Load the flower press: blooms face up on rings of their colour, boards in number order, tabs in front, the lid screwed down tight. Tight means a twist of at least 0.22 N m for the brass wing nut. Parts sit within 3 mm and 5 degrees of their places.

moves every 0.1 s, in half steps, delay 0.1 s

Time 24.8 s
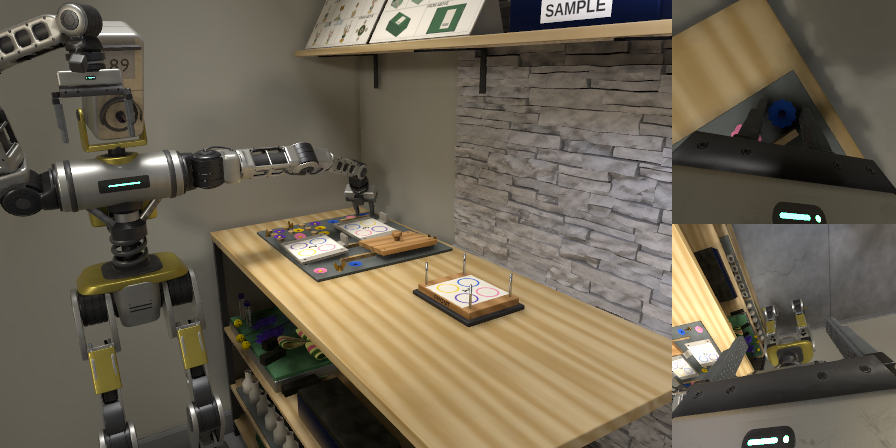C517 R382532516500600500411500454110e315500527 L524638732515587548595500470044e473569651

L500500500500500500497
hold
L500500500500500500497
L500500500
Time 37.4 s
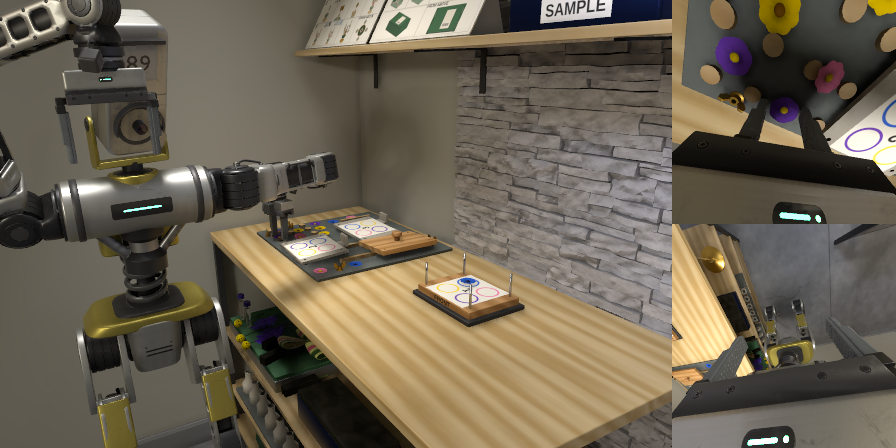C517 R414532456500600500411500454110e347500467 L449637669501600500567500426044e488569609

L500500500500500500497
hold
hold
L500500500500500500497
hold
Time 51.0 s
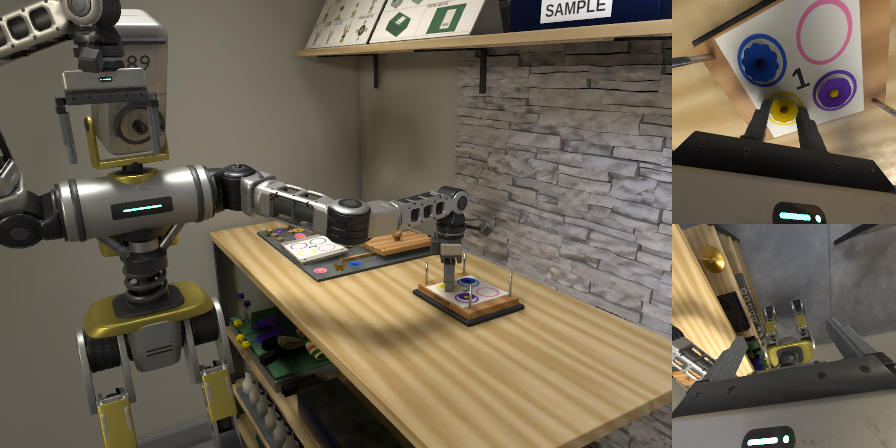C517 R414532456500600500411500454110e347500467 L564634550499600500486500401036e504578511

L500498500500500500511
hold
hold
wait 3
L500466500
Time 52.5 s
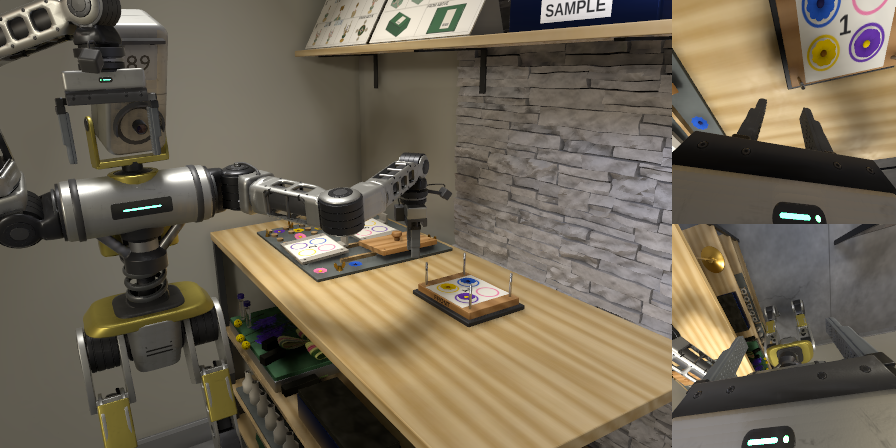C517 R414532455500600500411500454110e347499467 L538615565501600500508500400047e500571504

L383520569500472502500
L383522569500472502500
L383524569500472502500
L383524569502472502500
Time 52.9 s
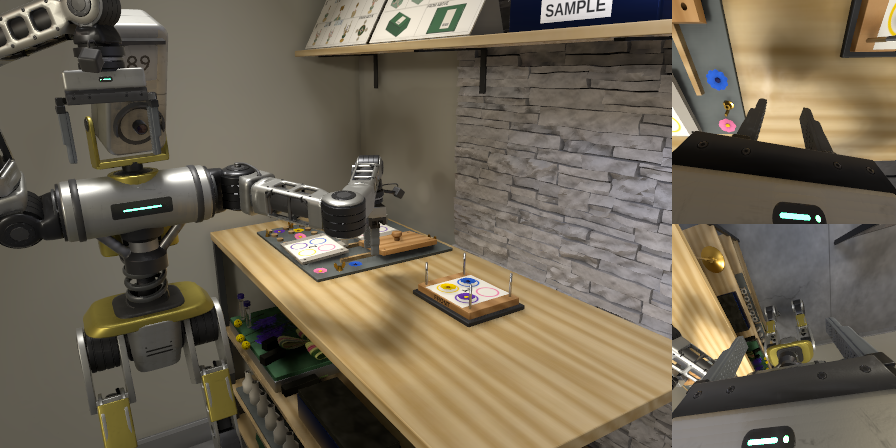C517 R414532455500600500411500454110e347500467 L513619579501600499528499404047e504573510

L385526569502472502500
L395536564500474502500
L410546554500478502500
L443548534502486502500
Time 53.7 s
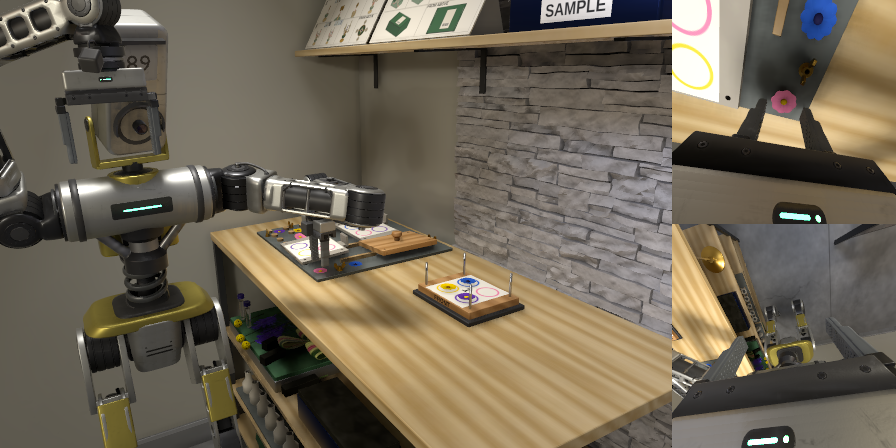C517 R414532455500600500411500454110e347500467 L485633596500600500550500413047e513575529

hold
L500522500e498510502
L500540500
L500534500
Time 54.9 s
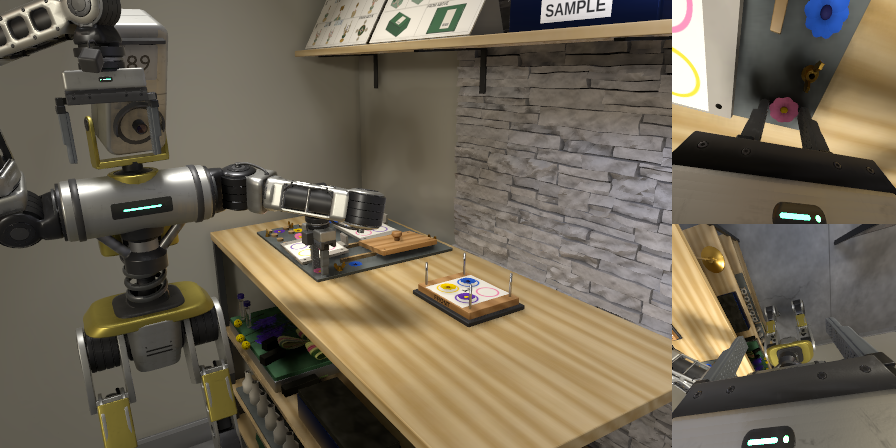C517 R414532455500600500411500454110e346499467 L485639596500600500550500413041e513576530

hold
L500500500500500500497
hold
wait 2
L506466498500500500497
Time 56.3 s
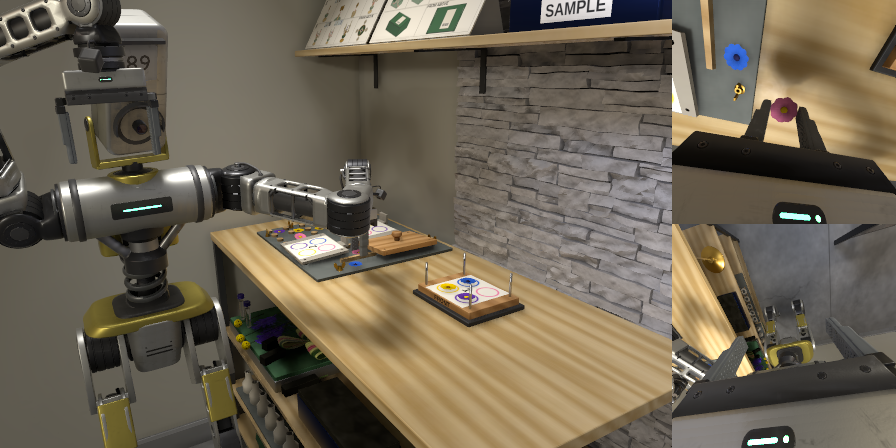C517 R414532455500600500411500454110e347500467 L518619578499600500546500411036e503571507

L619478435500506498500
L624484437
L624492437500504498500
L624498437500506498500
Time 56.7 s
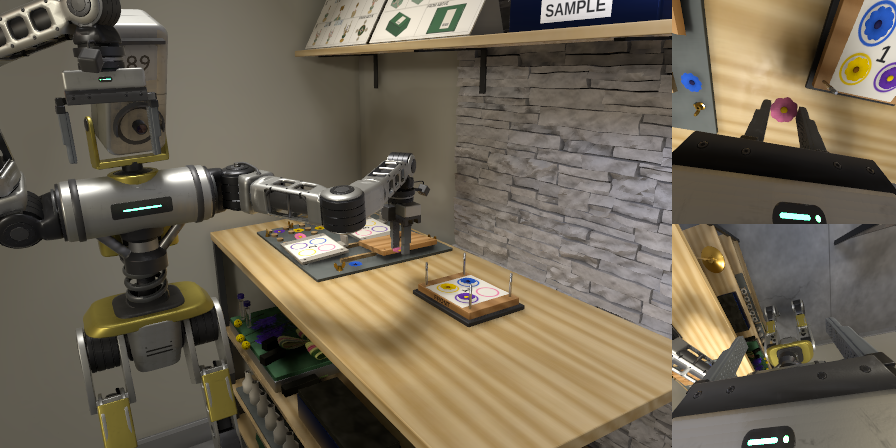C517 R414532455500600500411500454110e346500467 L544615564499600500543501410036e502569507

L622502437
L616502441498504498500
L608504446498504498500
L590510456498504498500
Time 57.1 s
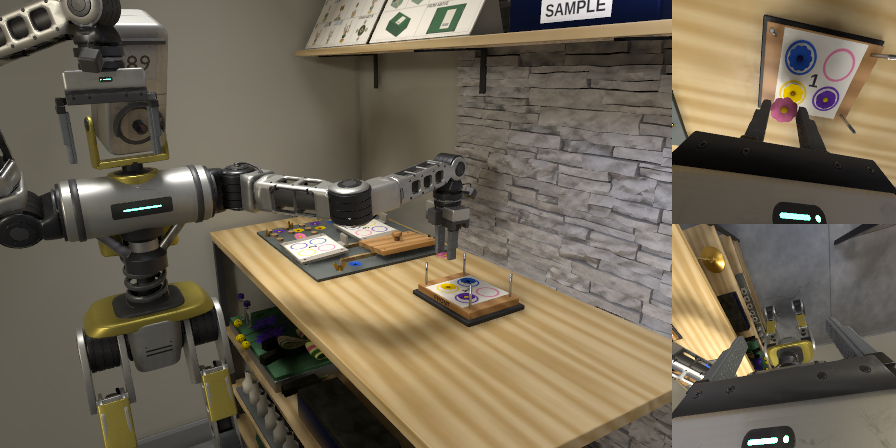C517 R414532455500600500411500454110e346500467 L569615551499600501540501408036e508567516

L571518465
L559522472498502498500
L551528476
L533556487498502498500
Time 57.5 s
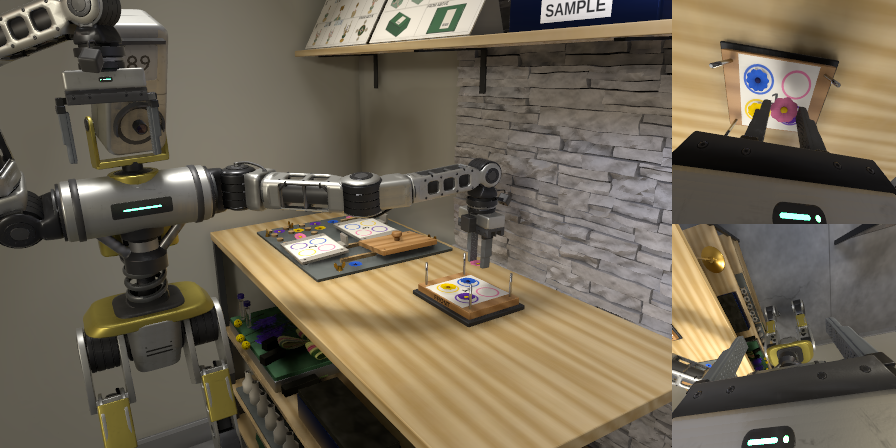C517 R414532455500600500411500454110e346500467 L583618543499600501538501408036e514567530

L514582497
L504572502
L502544502
L500518502
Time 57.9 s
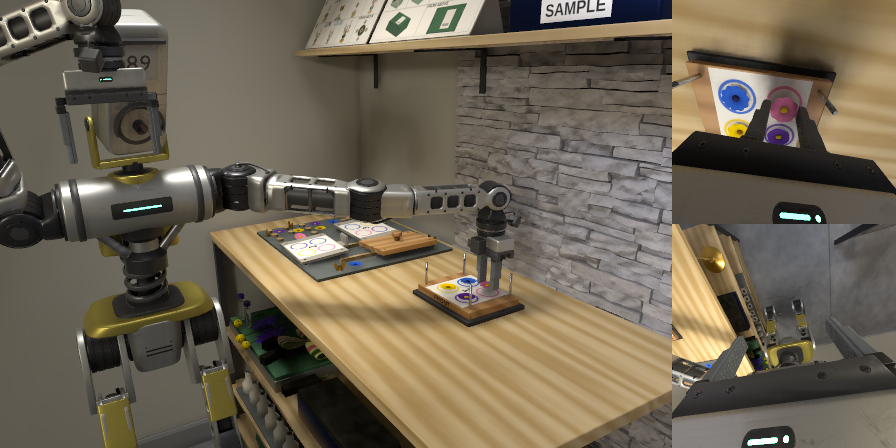C517 R414532455500600500411500454110e346500467 L586632542499600500538500407036e514574535

L500506502
hold
hold
L500500500500500500512
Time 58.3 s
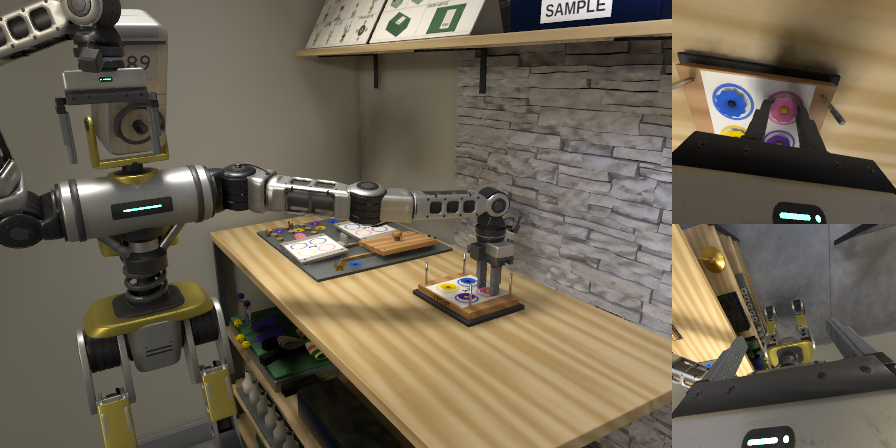C517 R414532455500600500411500454110e347500467 L586634542500600500538500407036e514575535

hold
hold
hold
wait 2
L500466500
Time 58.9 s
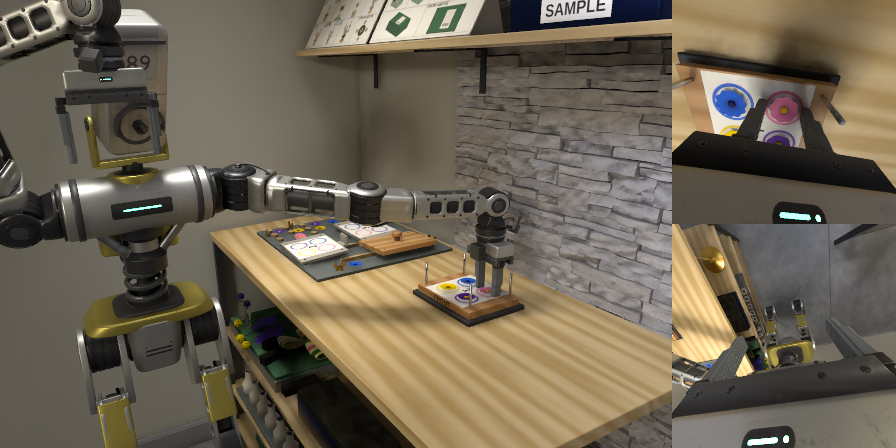C517 R414532456500600500411500454110e347500467 L586634542500600500538500407048e514575535

L498432504500498500497
L483414521500490498500e494456458
L464418542502480498500e486460441
L443446564502470500497e482480443
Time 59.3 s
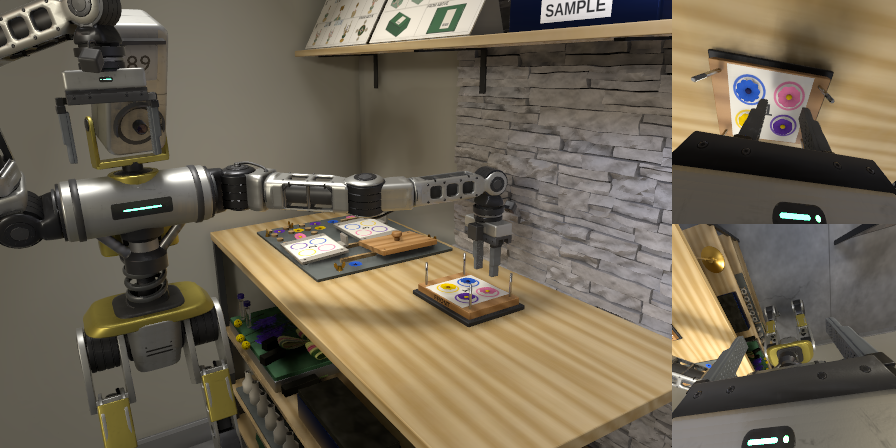C517 R414532456500600500411500454110e347499467 L582618547501600500544500410045e513567527

L427478583500462500500e482498455
L420496593500456500497e487506467
L416500598502454500500e491506482
L414500600502452498497
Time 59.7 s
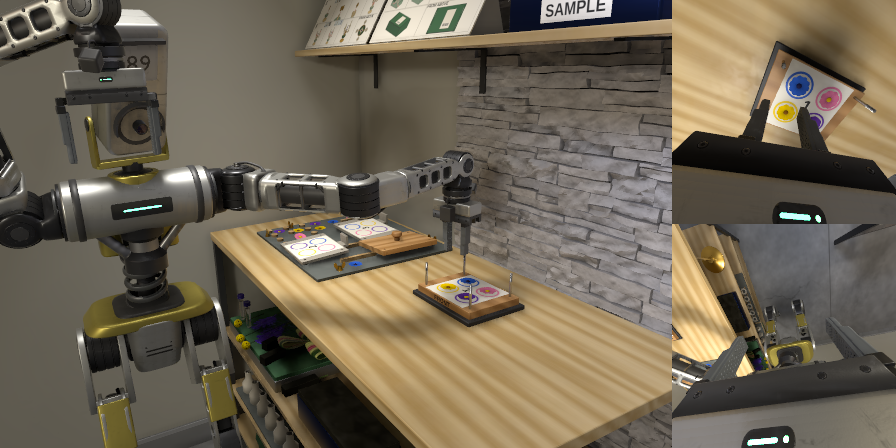C517 R414532455500600500411500454110e347500467 L566615565502600500569499428039e510567519

L412502602500452498500
L412502602500452500497
L412502604500452500500
L414500602502452500497
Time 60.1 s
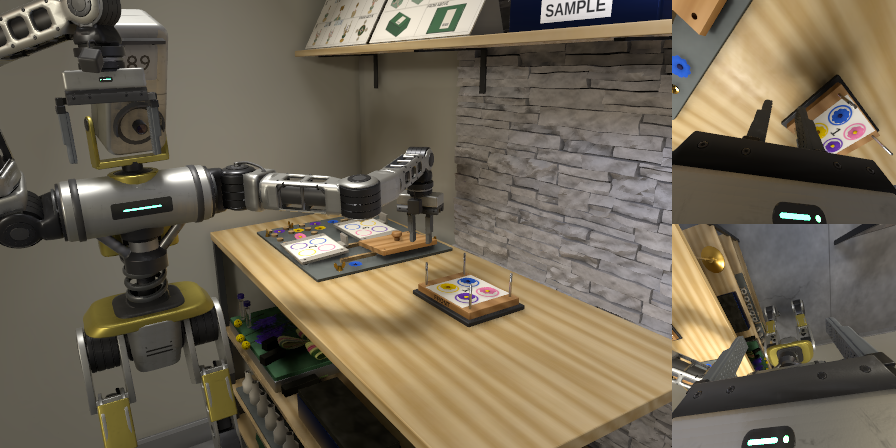C517 R414532455500600500411500454110e347500467 L547615587503600501590497457033e511568523

L414500602500454498500
L414500600500454498497
L414500600500454498500
L414500600500454498497
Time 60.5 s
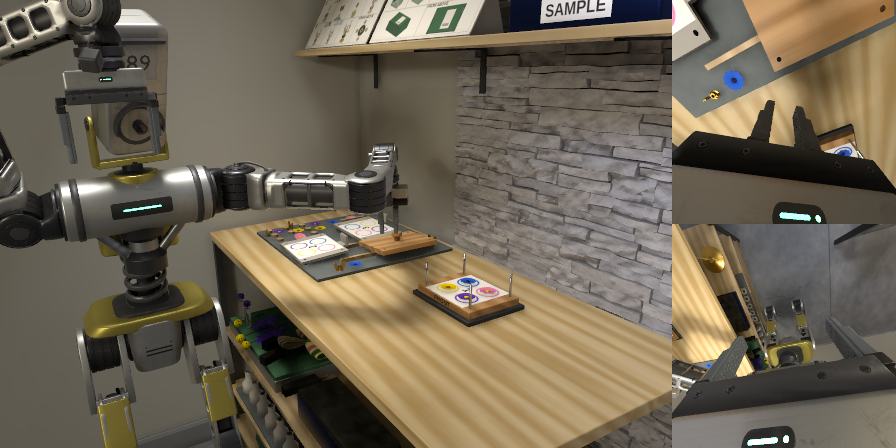C517 R414532456500600500411500454110e346500467 L529615608505600502599496490027e515568536

L414502600500452498500
L416502598498452498500
L418504595498454498500
L426520589500460498500
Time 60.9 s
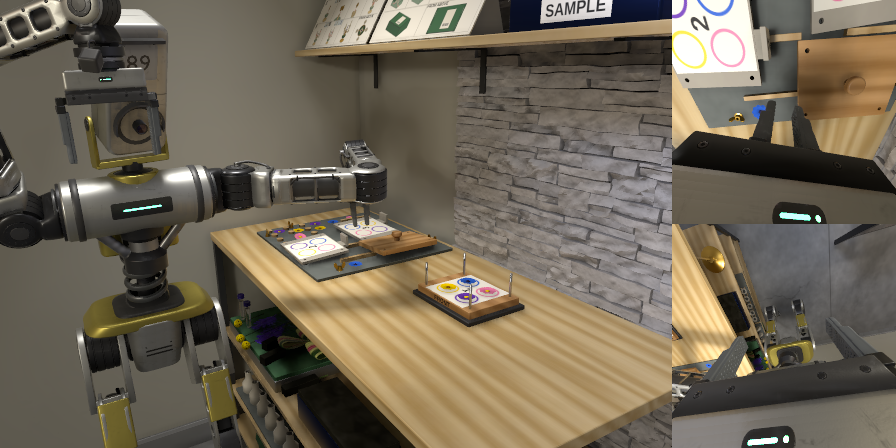C517 R414532456500600500411500454110e347500467 L511615629506600502597494525024e516567557

L437540579500464498500
L460546552500476498497
L485540523
L498524504502498500500
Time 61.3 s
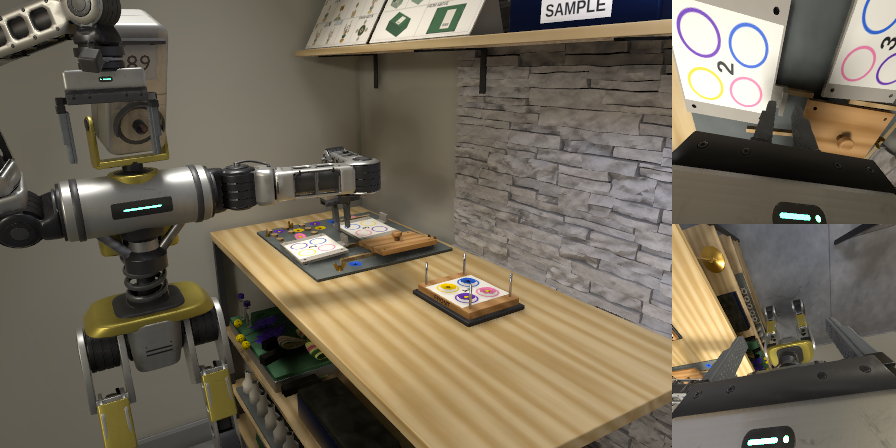C517 R414532456500600500411500454110e346500467 L501624641507600502591493542021e514566569

hold
hold
hold
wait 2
L502514502
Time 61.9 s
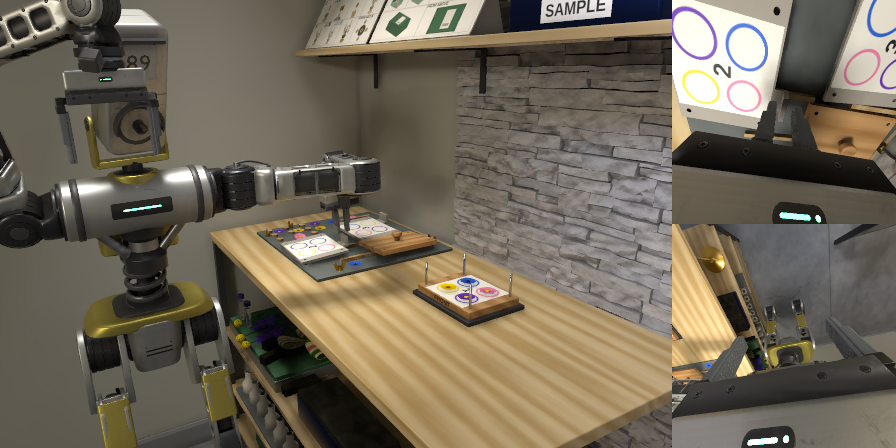C517 R414532455500600500411500454110e347500467 L501625640507600503590493542021e514566569

L502528502
L502534500
L502530500
L502520500
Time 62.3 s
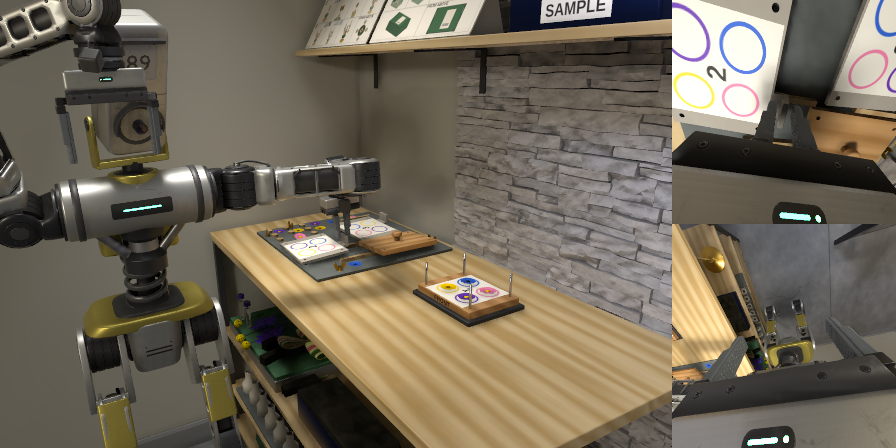C517 R414532456500600500411500454110e347500467 L502630641507600503591493542021e514566569

hold
L500502500
L500502500500500500479
hold
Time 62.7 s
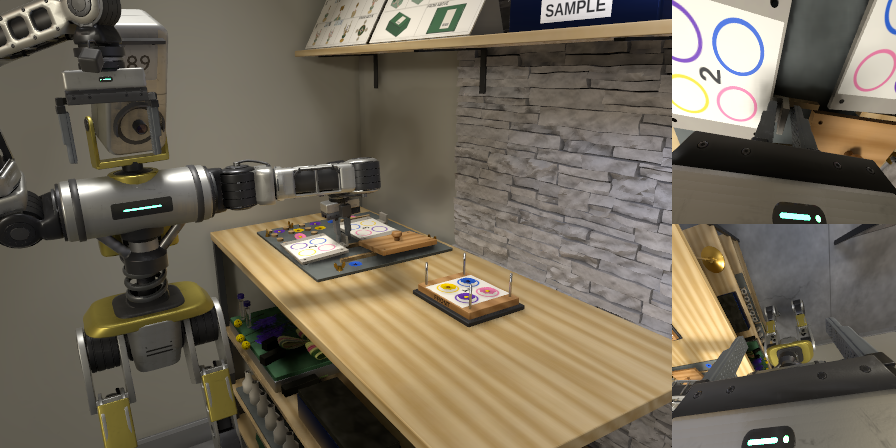C517 R414532455500600500411500454110e347500467 L502632641507600503591493542021e514566569

L500500500
hold
hold
hold
L498464498
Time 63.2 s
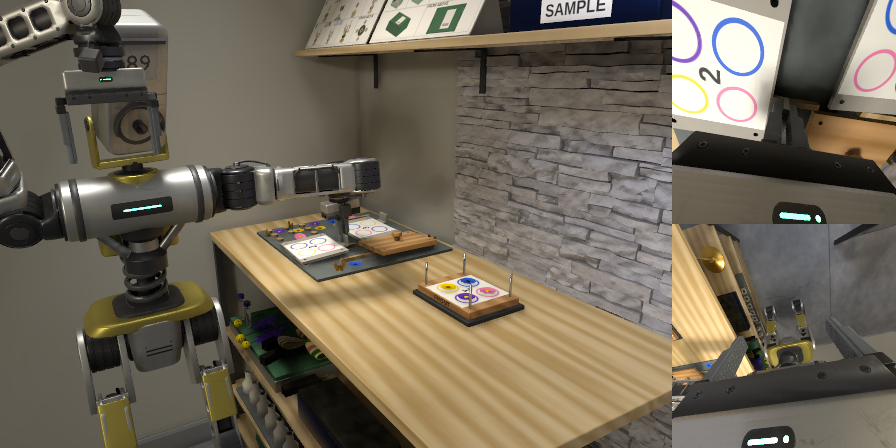C517 R414532456500600500411500454110e347500467 L502632641507600503591493542007e514566569

L498428490500506502500
L509412466502528502500
L526420439502554504500
L539446418502572504500
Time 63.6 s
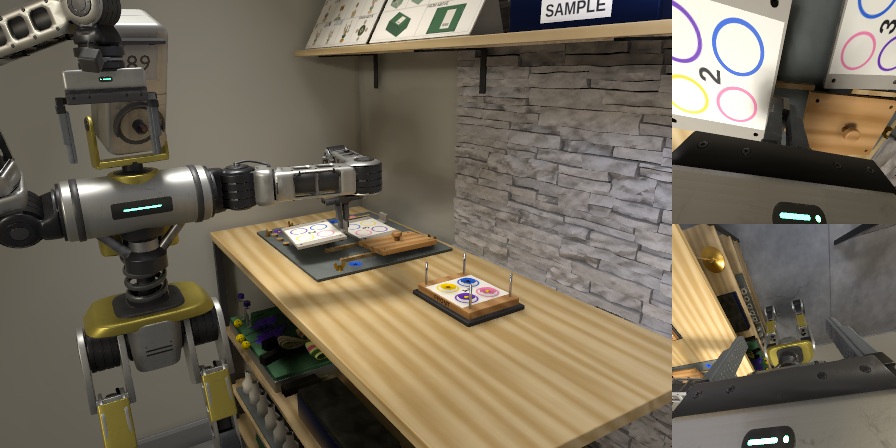C517 R414532456500600500411500454110e347500467 L504616634506600503597493523007e516566562

L544474410502580504500
L546488406504582504500
L546490406504582506500
L546490406502582506500
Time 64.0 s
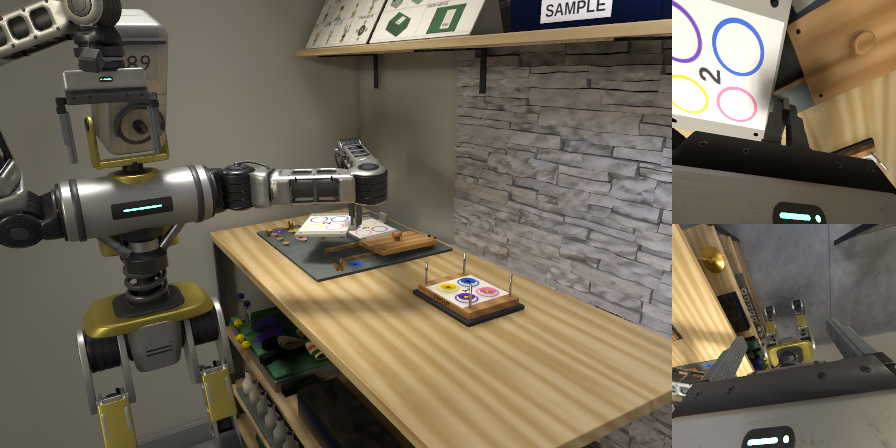C517 R414532456500600500411500454110e347500467 L514612614505600503593496463007e516567541

L546488406502584504500
L546488406502584504500
L546490406504582504500e468480415
L546490408502582504500
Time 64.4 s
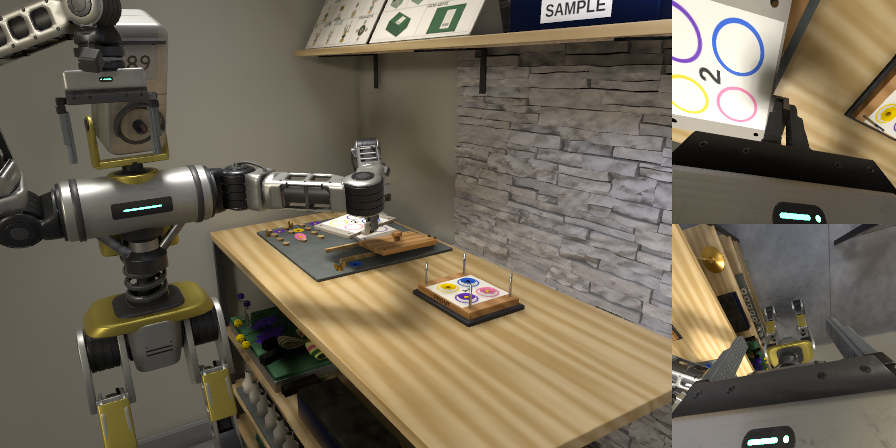C517 R414532456500600500411500454110e347500467 L524610594504600502554500416007e511566522

L546490408502582502500
L546494408502582502500
L546498406502582502500
L546498406502584502500
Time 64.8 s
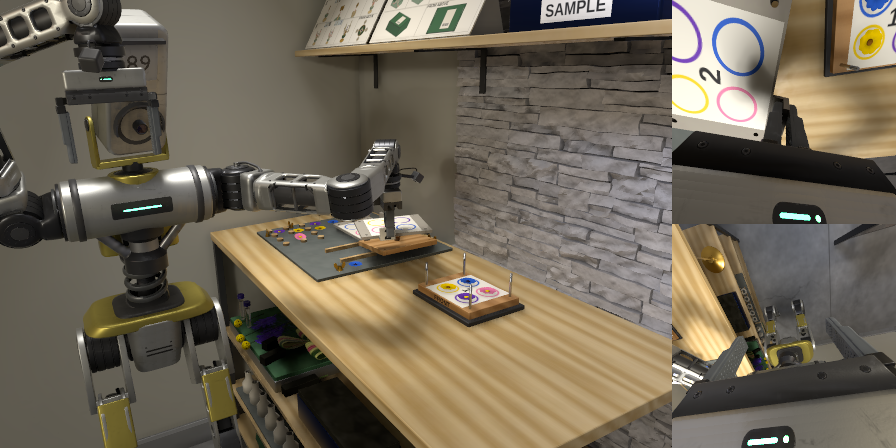C517 R414532456500600500411500454110e347500467 L534609574503600501495501400007e503565508

L546500406502584502500
L548500408502582502500
L548500408502582502500
L544502410502580502500
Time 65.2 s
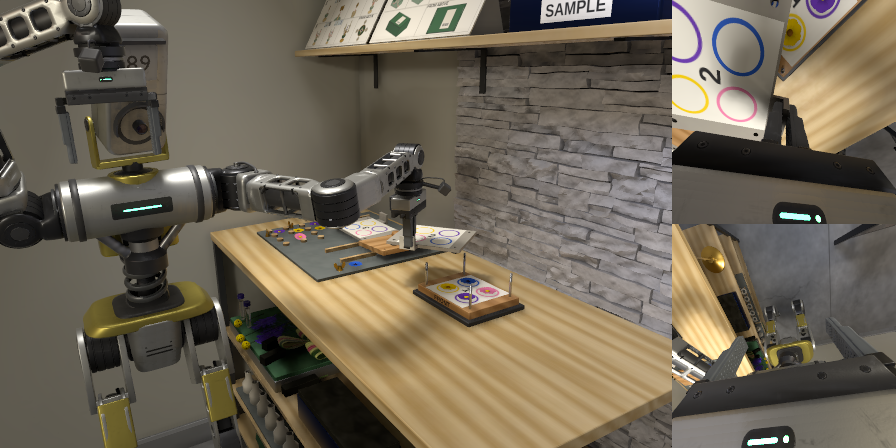C517 R414532456500600500411500454110e347500467 L544609554502600501438502422007e497565500

L541508416500572500500
L530516441500552500500
L517522467500530500500
L507516488
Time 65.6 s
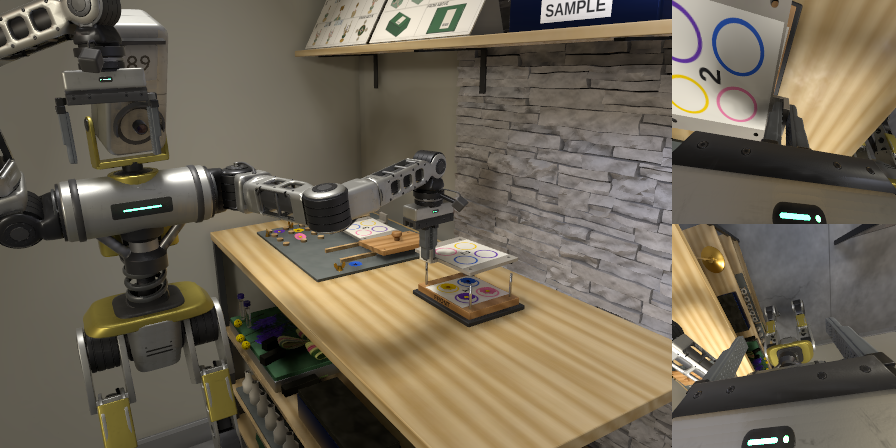C517 R414532455500600500411500454110e347500467 L551612541501600501412501453007e494567497

L502504498500502498500
hold
hold
hold
L500508500
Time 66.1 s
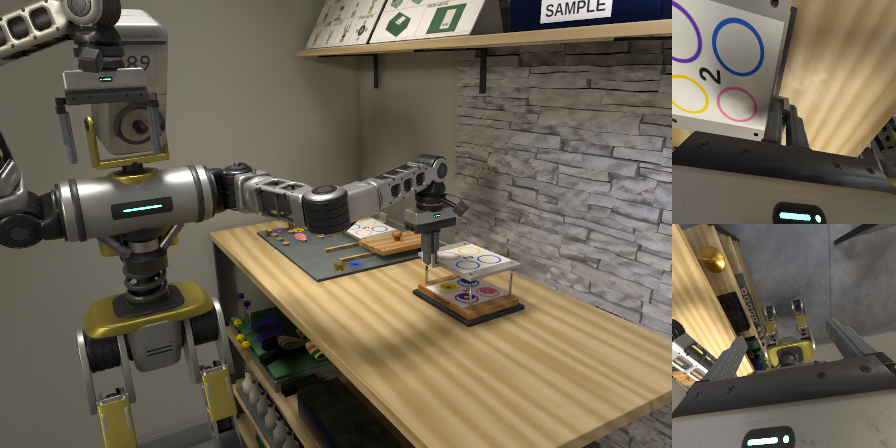C517 R414532455500600500411500454110e347500467 L551613540501600500411501454007e493567497

L500518500500500500500
L500524500
L500524500
L500528500
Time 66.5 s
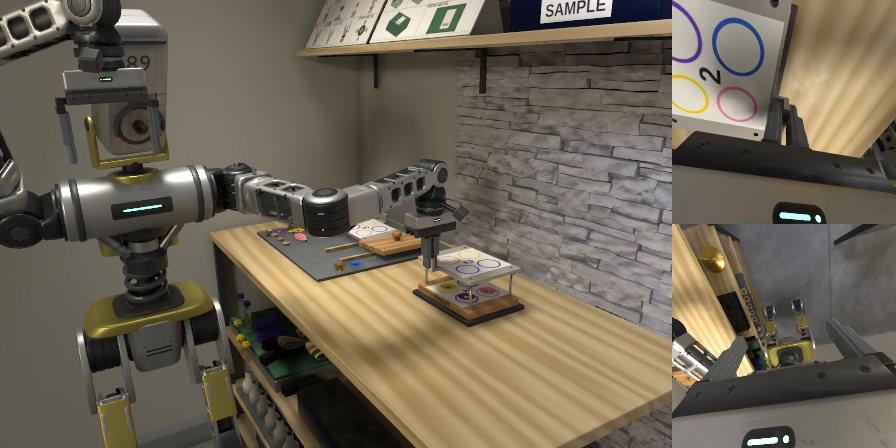C517 R414532455500600500411500454110e347500467 L551617540500600500411501454007e493570497

L500532500
L500522500
hold
hold
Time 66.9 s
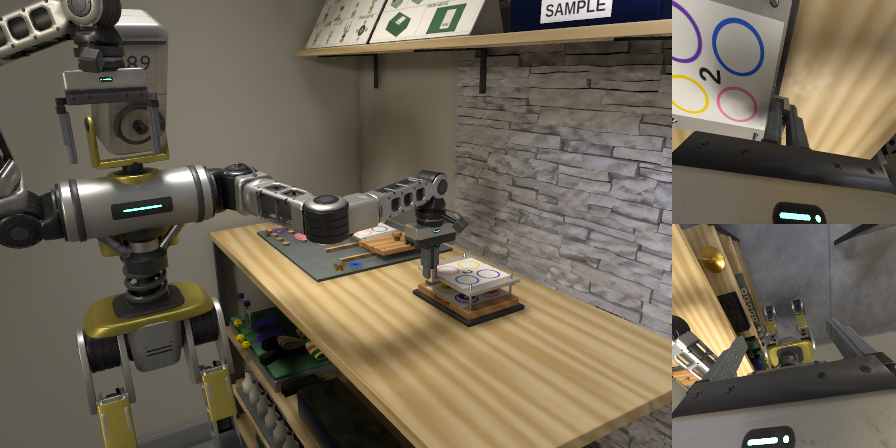C517 R414532455500600500411500454110e347500467 L551622540501600500411501454007e493572497

L500518500e500502500
L500536500
L500538500
L500528502
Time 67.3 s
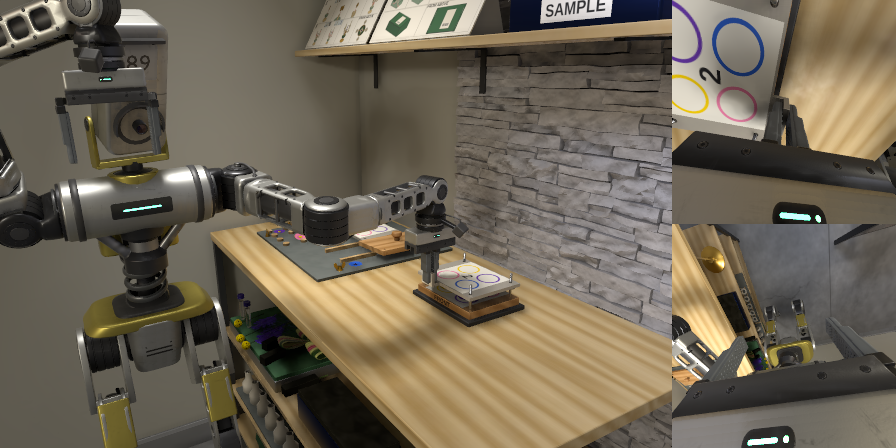C517 R414532456500600500411500454110e347500467 L551627540500600500411501454007e493574497

L500514500
L500506500500500500515
L500500500
hold
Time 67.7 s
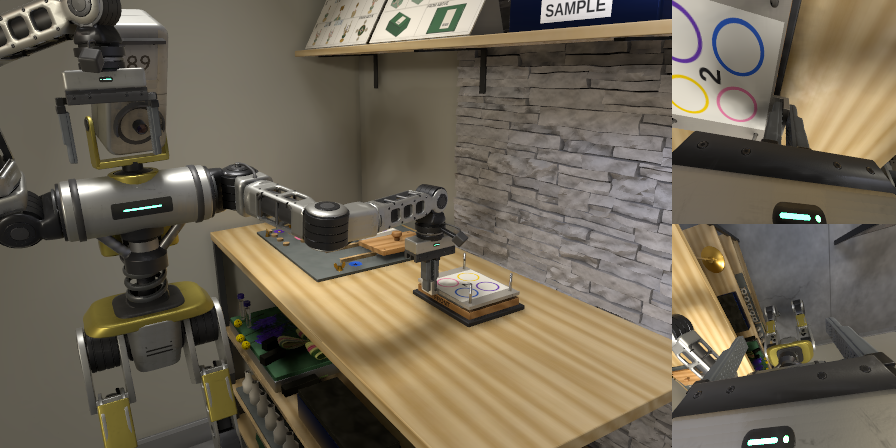C517 R414532455500600500411500454110e347500467 L551630540500600500411500454022e493575497

hold
hold
hold
L500466500
L496434506500498500524
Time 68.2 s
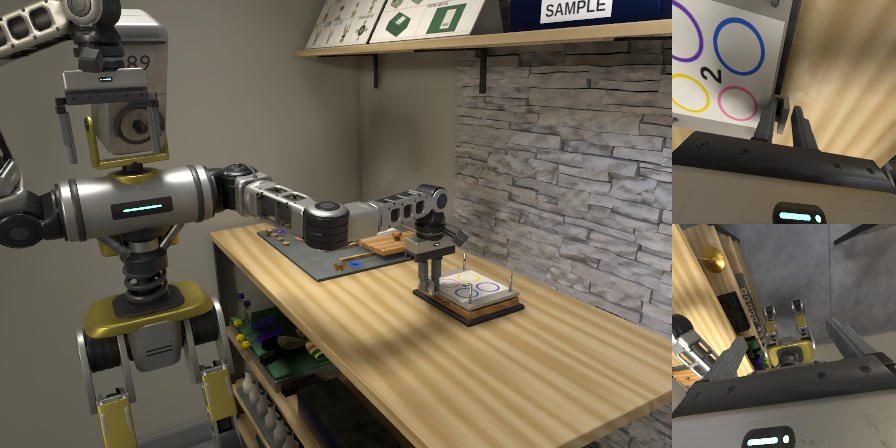C517 R414532455500600500411500454110e346500467 L551627540501600500411501454022e493574497

L474428537498490500500
L449442572500480500500
L434466595500474500500e517480515
L428488605500472502500
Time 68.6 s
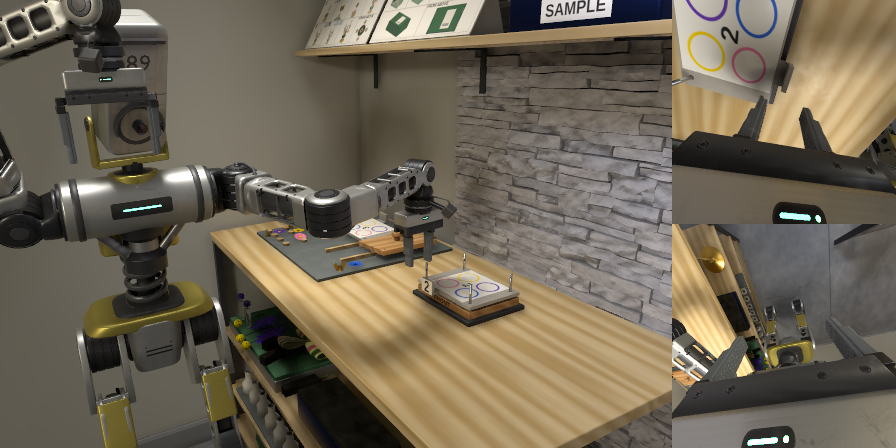C517 R414532456500600500411500454110e347500467 L542615553501600500418501443046e495568498

L425500611500470502500
L425504611500470500500
L423508611500470500500
L423508611500470502500
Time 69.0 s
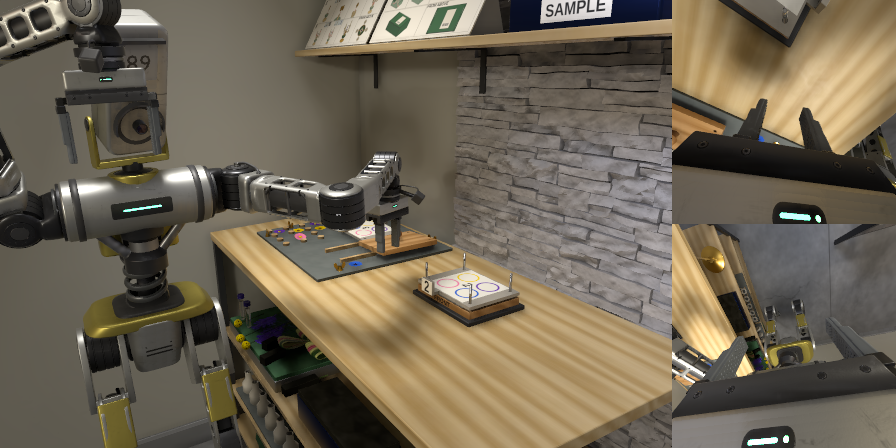C517 R414532455500600500411500454110e347500467 L526616577501600500432500426046e504568509

L424508609500470502500
L424510609500470500500
L424510609502470500500
L425508611502472502500
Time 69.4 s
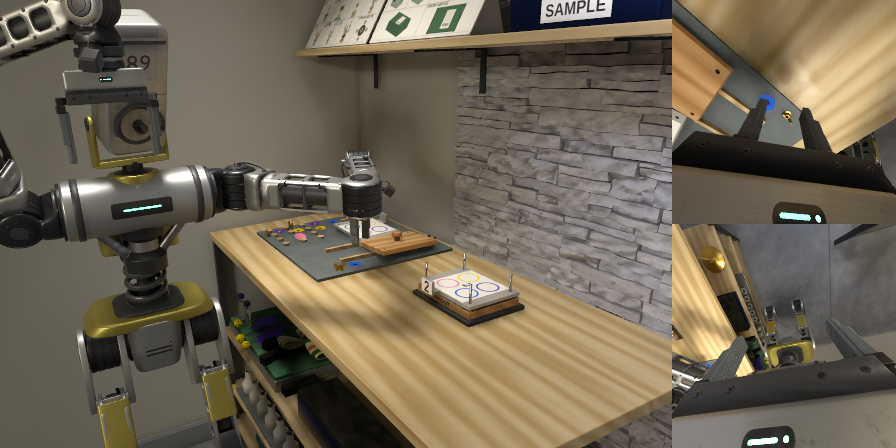C517 R414532455500600500411500454110e347500467 L509618601501600500450500413046e513568529

L425508611500472502500
L425508611500470500500
L424508609502470500500
L424508609502470500500
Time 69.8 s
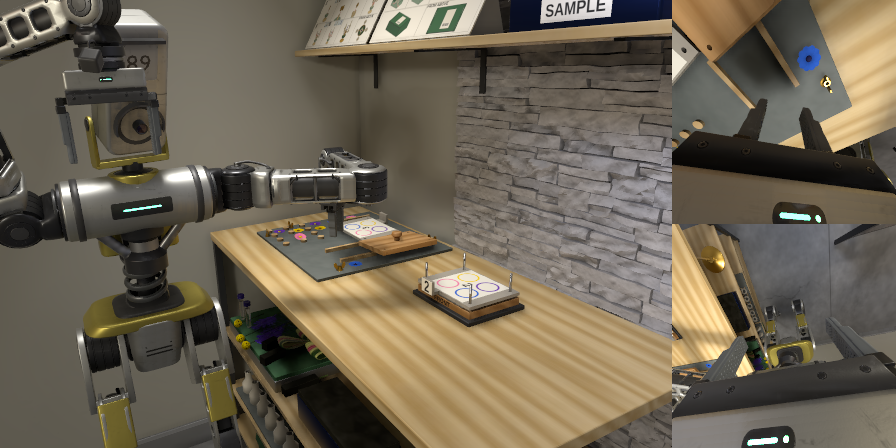C517 R414532456500600500411500454110e347500467 L493619624500600500470500405046e516567556

L422508609502470500500
L423508611500470500500
L425508611500470500500
L424508609502470500500
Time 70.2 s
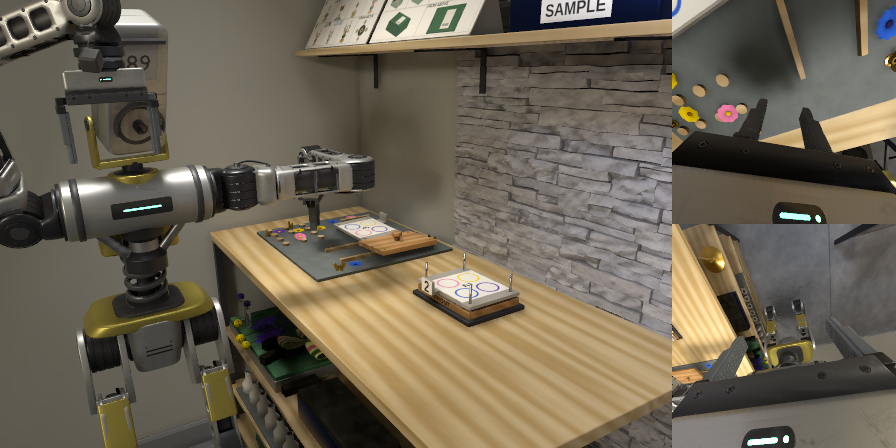C517 R414532456500600500411500454110e347500467 L476621648500600499492499400046e509566584

L424508609502470500500
L425508611502470500500
L425508611502470500500
L426510609502470500500
